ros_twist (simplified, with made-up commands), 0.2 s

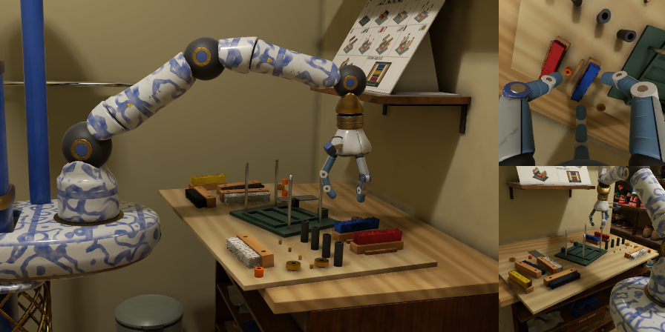R 640 -189 131, 7 -2 -100, -11 99 -3, 63, tips 0 -40 147, 35 19 147, -35 18 147. Base. Camera 75 -1381 445, 26 95 -20, 97 -26 3

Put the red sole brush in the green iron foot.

twist: {linear: {x: 0.115, y: -0.178, z: -0.089}, angular: {x: -0.01, y: -0.04, z: -0.04}}
gripper: {position: 0.063}
thumb: {thumb_x: 0.000, thumb_y: 0.008, thumb_z: 0.000}
index: {index_x: -0.006, index_y: -0.001, index_z: -0.002}
middle: {middle_x: 0.003, middle_y: 0.008, middle_z: -0.004}
cmd_vel: {linear: {x: -0.002, y: 0.001}, angular: {z: 0.00}}
